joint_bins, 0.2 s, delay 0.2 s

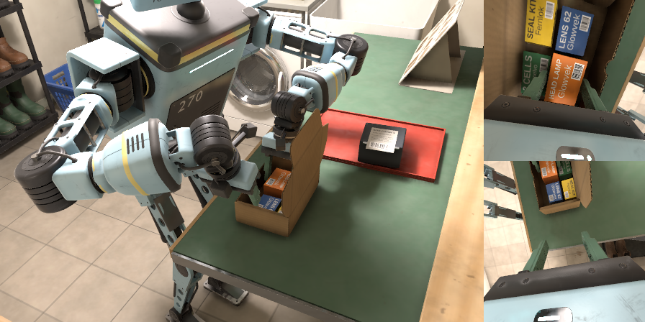R joints 107 62 -71 107 112 -90 -57, 452 -262 1036, -10 41 -91, 97 22 0, 65. L joints 101 24 -95 119 71 -72 18, 371 0 870, 4 -25 -97, -98 -20 1, 64. Torso joints 434. Base. Camera 942 -813 1662, -53 61 -59, 78 63 -5

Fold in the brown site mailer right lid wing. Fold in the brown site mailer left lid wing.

129 128 128 128 128 127 129 150 143 133 139 138 149 116 131 156 127 128 128 128
